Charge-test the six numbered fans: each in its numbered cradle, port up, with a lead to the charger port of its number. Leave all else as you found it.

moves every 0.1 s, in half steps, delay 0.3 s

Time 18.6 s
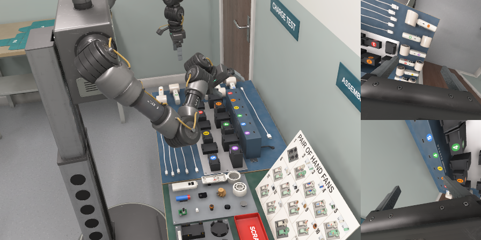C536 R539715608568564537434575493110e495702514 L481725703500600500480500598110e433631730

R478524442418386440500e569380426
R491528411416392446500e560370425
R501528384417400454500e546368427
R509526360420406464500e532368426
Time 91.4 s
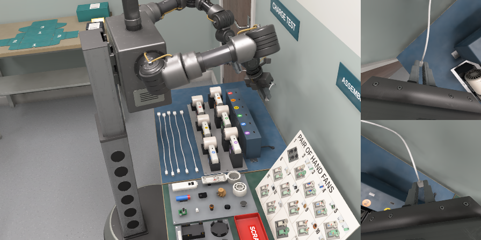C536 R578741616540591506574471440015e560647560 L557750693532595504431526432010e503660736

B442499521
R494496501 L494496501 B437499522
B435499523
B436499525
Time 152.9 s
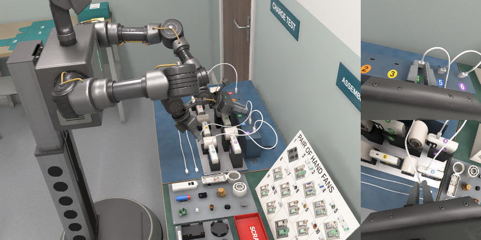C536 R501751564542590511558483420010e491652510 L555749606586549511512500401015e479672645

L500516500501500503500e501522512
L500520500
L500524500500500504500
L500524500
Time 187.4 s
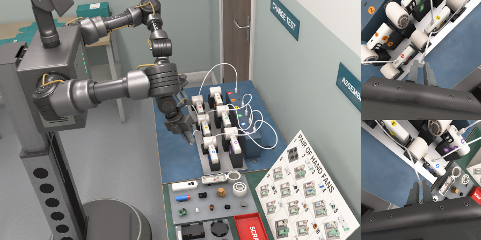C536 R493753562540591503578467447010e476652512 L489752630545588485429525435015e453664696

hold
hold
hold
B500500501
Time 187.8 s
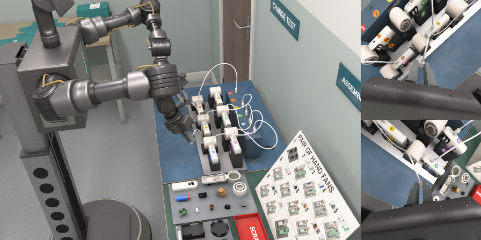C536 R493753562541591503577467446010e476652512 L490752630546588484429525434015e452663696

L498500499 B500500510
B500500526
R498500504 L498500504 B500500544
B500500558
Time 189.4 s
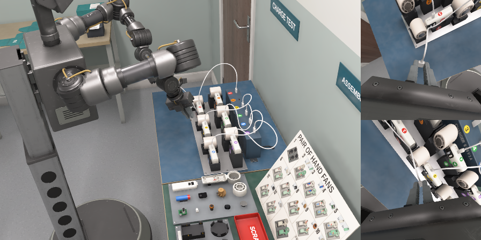C536 R494753604538591515590467472010e493652552 L469752667548588499453525416015e413663719

R504496496514518500500 L550484451487486479500
R507494493523526500500 L578478428481478471500
R511494491525528499500 L593474417478474468500
R511494491525530499500 L603472413475474468500e552530439
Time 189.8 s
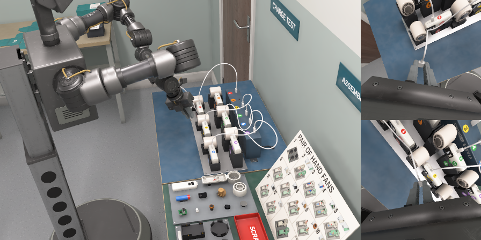C536 R494752604539591517589468466010e493653550 L473751663554584497458524413015e416665717

R511494494525530499500 L606472418477472469500
R510492496524530498500 L609472427477470469500
R510492493524530498500 L613474434478468471500
R510492493523528500500 L621478449482468475500
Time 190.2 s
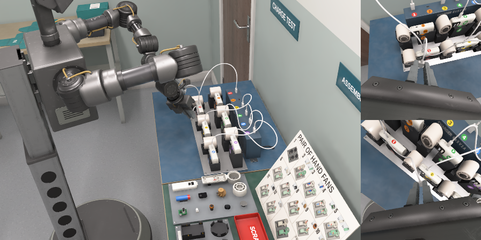C536 R496751602543587524579476444010e494655544 L493746647570571497479516404015e426671706

R507494493520526500500 L625486465484470479500
R506494494517522500500 L627498483488476483500e534522416
R504496496514518500500 L626508496493482487500
R504496498510514498500 L613512506494490492500
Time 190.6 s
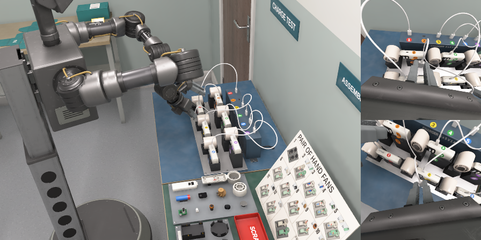C536 R498750601549583528566486426010e495656541 L517742636581558505502505400015e435678689

R503498497507510498500 L598516508497494494500
R501498499506506500500 L577514510
R501498499503504500500 L558512509
R500498500503504500500 L541508506
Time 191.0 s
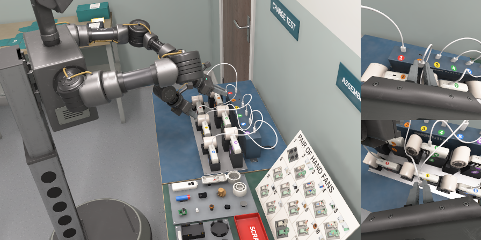C536 R498749600552580529559491419010e495657541 L537744636584554510511500401015e439681677

R500498500 L528506505
L516504504500500500500
L510502504
hold
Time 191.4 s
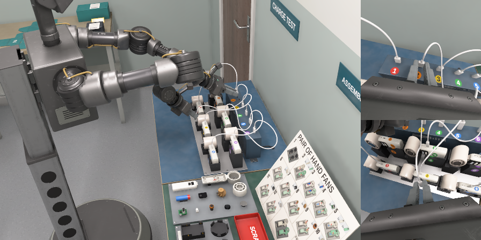C536 R499749600553579530556494417010e495657541 L549746637584553510512500401015e441686664

L501500501
L500500500
hold
hold
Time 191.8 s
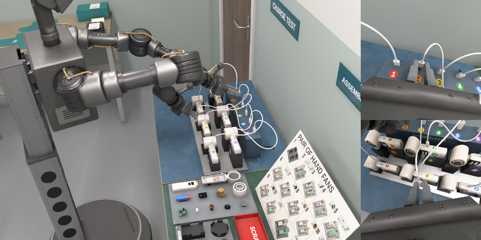C536 R499749600553579530556494417010e495657541 L550747637584553510512500401015e441686663

L500504500
L500508500500500497500
L500512500
L500512500
L500512500
L499512499
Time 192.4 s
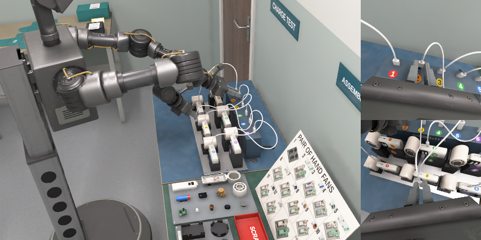C536 R499749600553579530556494417010e495657541 L551748637585552510512500401015e441687662

L499510499501500501500
L500512500500500503500
L500514500
L500518500
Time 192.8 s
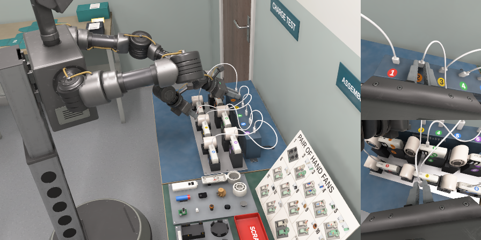C536 R499749600553579530556494417010e495657541 L551750637585552510512500401015e441689661

L500522500500500503500
L500526500
L500522500500500506500
hold
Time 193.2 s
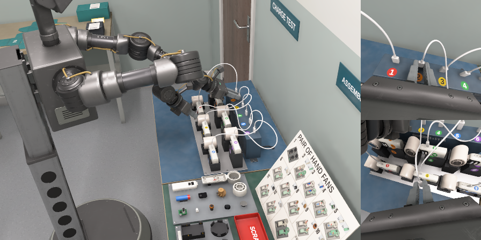C536 R498749600553579530556493417010e495657541 L551751637585552511512500401015e441690660

hold
hold
L499508501
L500500500500500506513
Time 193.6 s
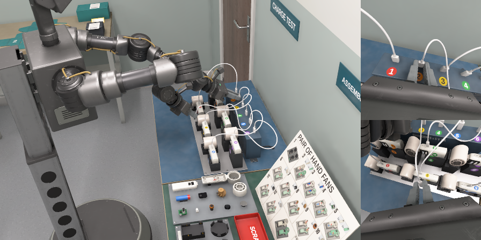C536 R498748600553579530556493417010e495657541 L551752637585552511513500401015e441691659

L500498500
hold
L497496500
L494494500
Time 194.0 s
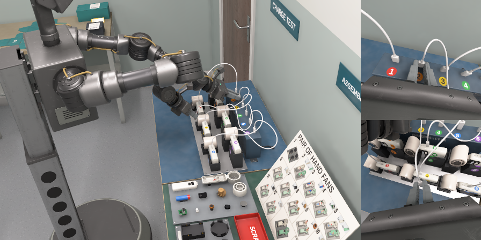C536 R499749600553579530556494417010e495657541 L551752637584553511513500401024e441690660

L482488499
L465480497
L440474493
L421474493
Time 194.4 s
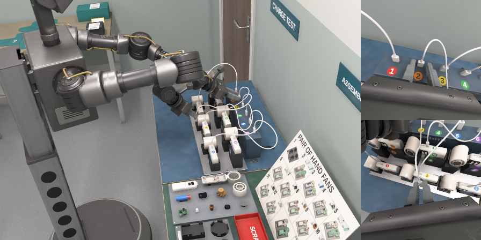C536 R499749600553579530556494417010e495657541 L549751637583554511513501401028e441689662

L398474491501502501500
L381474494502504504500e479474580
L374474498503506506500e478478578
R500500503501502499500 L371480510506510511500e473486571
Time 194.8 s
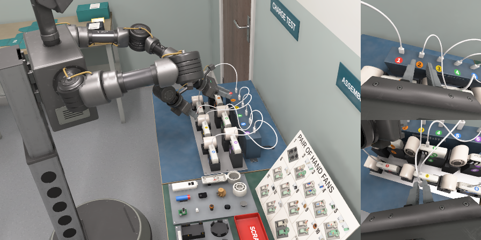C536 R499749600553579530556494417010e495657541 L534746636583554511512501401028e439683677

R499498516507504496500 L380494529512520517500e466482576
R502498532511508491500e494504544 L394510553516528524500
R515494553515510490500e493506554 L415530580520538528500
R531488569518510487500e493508548 L430540596522544532500
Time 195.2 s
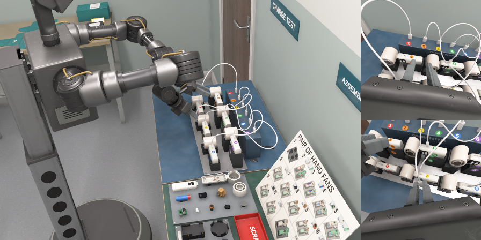C536 R499749601554579530555494417010e495657541 L512742636581558508506504400028e435680688

R555480578519512485500e495512540 L434544606523550533500
R572474580518516484500e492512537 L433538602522552532500
R581476577514520483500e487514551 L431534595519550529500
R575480575512524481500e479516571 L437530586518546528500
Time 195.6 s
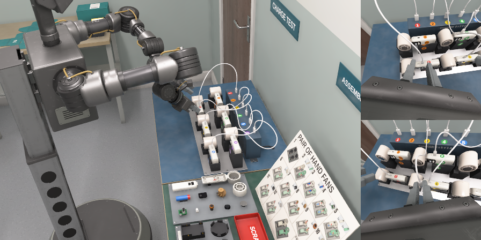C536 R503747612562571534549499413010e494658550 L496747652570572497478517404028e425675707

R559490565508524483500 L451526575516538524500
R545498554505524486500 L466522562515532519500
R529504539501520490500 L478518543512524514500
R518504528500516492500 L488514533509516511500
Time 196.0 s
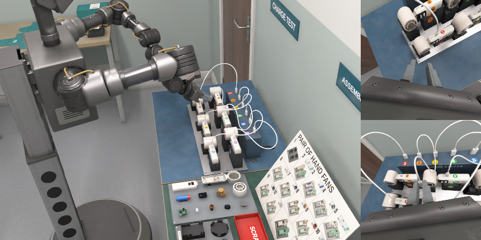C536 R519743629575559529534503406010e490662564 L482755672549586487442521421028e409669723

R509504520500510494500 L492510523506510508500
R506504514500508494500 L495506514503506506500
R506506520498508496500 L496502507503504503500
R508510530498510496500 L500500503
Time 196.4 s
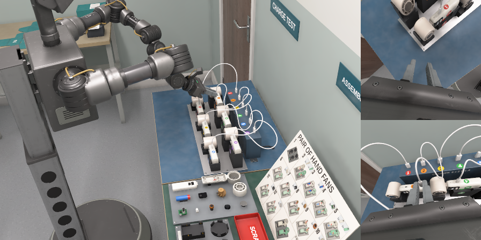C536 R524744635581555521524502403010e486666574 L479757679541590486431521431028e407668725

R509514542500512494500
R507518548500512494500
R505516544498508496500
R504510534500504497500
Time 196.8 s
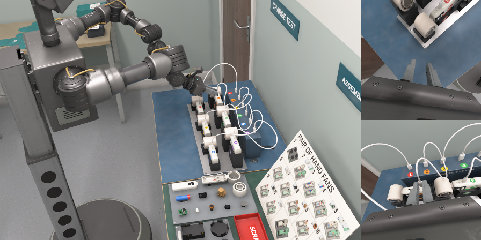C536 R525746641584552515517500401010e480672583 L478758681539591487429521433028e407668725

R502506521
R500504514
R500504508500500500500
hold
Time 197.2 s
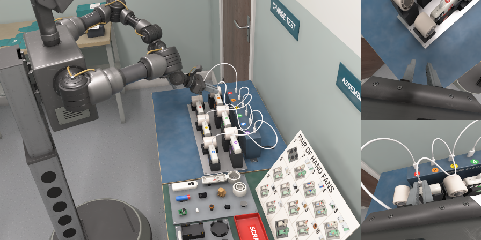C536 R526748648586550511513500401010e475676590 L478758681539591487429521433028e407668725

R500500503
hold
R500500500
hold
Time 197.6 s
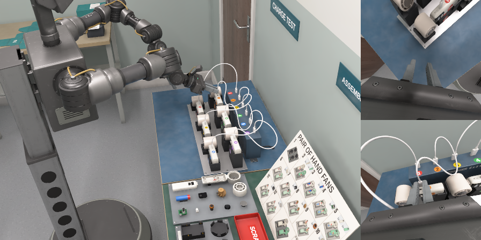C536 R526749649586550511513500401010e474677592 L478758681539591487429521433028e407668725

R500502500
hold
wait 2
R499502507500506500500
R499506513497510500500
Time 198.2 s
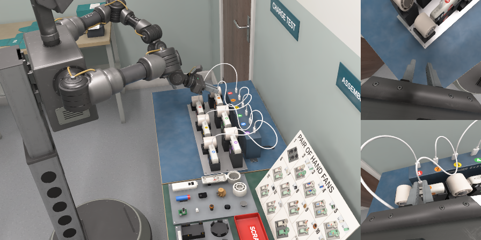C536 R526749650586550511513500401010e474677592 L478758681539591487429521433028e407668725

R497512511e478524520
R499514504e494520503 L499500501
R499514499e501516496
R501514496e501514496
R500512497e501512496
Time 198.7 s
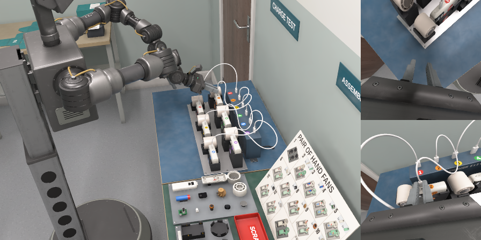C536 R526750652586550506508498400010e470680596 L478758681539591487429521433028e407668725

R500510500500500503500e503510494
R499514501e504514493
R500520500e501520493
R500526500
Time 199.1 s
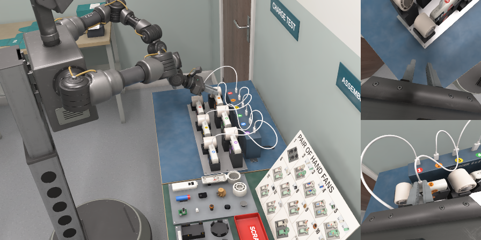C536 R526752651587550506508499400010e470683595 L478758681539591487429521433028e407668725

R500528500500500506500
hold
hold
hold
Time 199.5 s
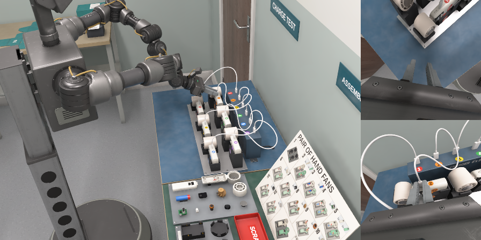C536 R526754651587549506508499400010e470686594 L478758681539591487429521433028e407668725

hold
hold
hold
R500510500
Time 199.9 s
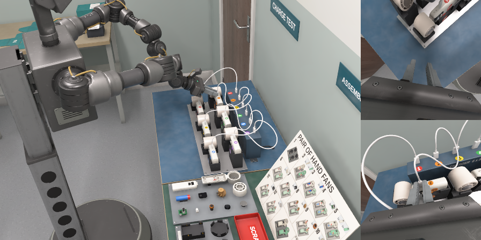C536 R526754651587549506507499400010e470686594 L478758681539591487429521433028e407668725

R500502500499498507513
R501498501
hold
R499498501
R494496500
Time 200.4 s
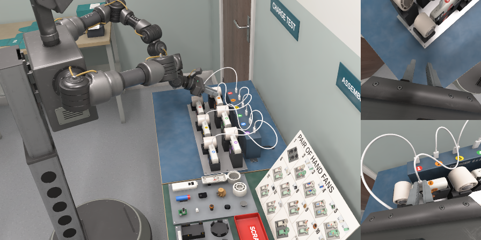C536 R526754651586551506508499400012e471685594 L478758681539591487429521433028e407668725

R480490498
R466480492
R464474471503494500500
R468474447508484500500
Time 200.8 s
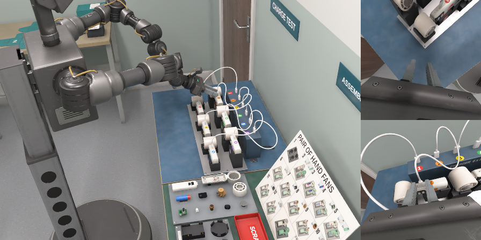C536 R526753651585552506508499400023e471685594 L478758681539591487429521433028e407668725

R472478426514472500500
R471478414520466502500
R467482407520464508500
R461486402519466512500e566446339
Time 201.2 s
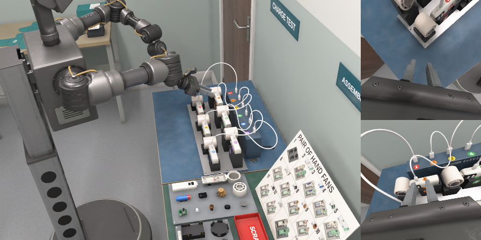C536 R518748643584551518519504402023e481680582 L478758681539591487429520433028e407668725

R454490395515470517500e551456319
R451492387510478524500e535466312
R449496379503486528505e519470333
R451498372494496533500e505450382
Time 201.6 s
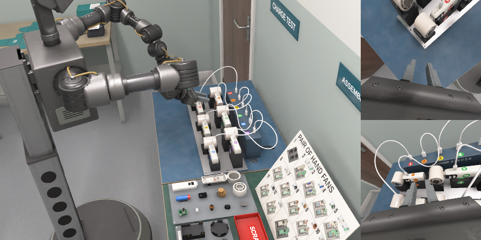C536 R512745627575552541538516409023e492674560 L478758681539591487429520433028e407668725

R451500372485508533514e495430445
R459494375475522532500e492404517
R472488376467534526507e484390563
R490474380461542515500e475384592
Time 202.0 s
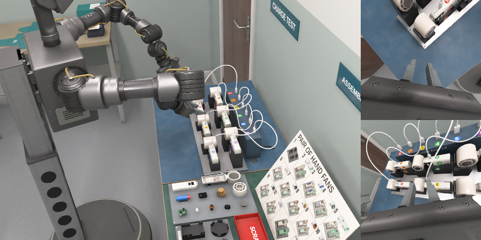C536 R501744599560567544539524411037e496663526 L478758681539591487429521433028e407668725

R505462382456544505506e457380608
R515454398457540495500e451392606
R517454416462534491500e448412594
R512468450476522493500e463448562
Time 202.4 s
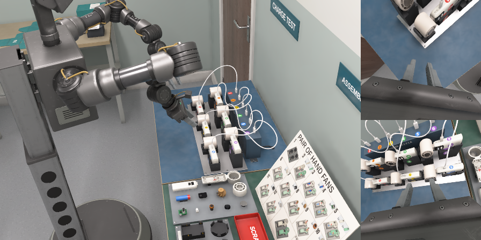C536 R497741579557580517517509402050e494647535 L478758681539591487429520433028e407668725

hold
hold
hold
hold
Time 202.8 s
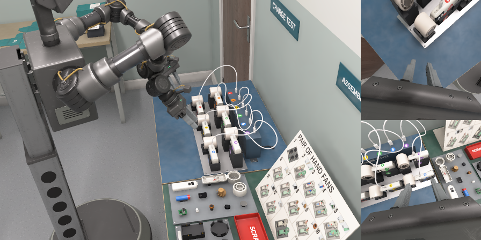C536 R500733565561578489497488401050e485629552 L478758681539591487429521433028e407668725

hold
hold
hold
hold
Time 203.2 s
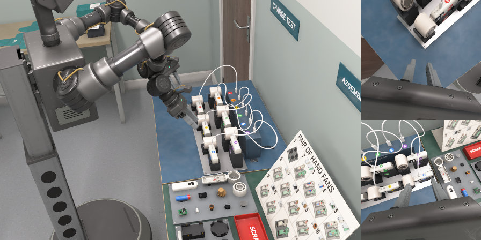C536 R500734565561578488497488401050e485629553 L478758681539591487429521433028e407668725

hold
hold
hold
hold
hold
